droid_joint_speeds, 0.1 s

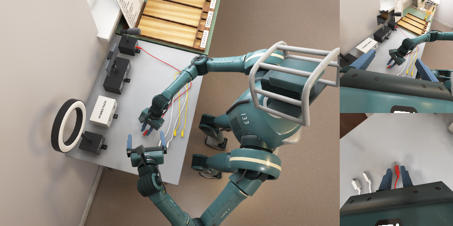R joints 58 7 -69 81 -124 66 -2, 505 117 830, 22 49 -84, 92 -39 2, 25. L joints 52 60 -22 108 -68 75 -30, 465 207 1116, 30 -81 -50, -94 -34 -1, 110. Torso joints 353. Base. Camera 370 396 1985, 3 -33 -94, -97 -24 5

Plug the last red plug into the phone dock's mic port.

[-0.05, -0.02, -0.04, -0.08, -0.03, -0.09, -0.03, 0.78, 0.00, 0.00, 0.00, 0.00, 0.00, 0.00, 0.00, 0.00, 0.000, 0.000, 0.000, 0.00]
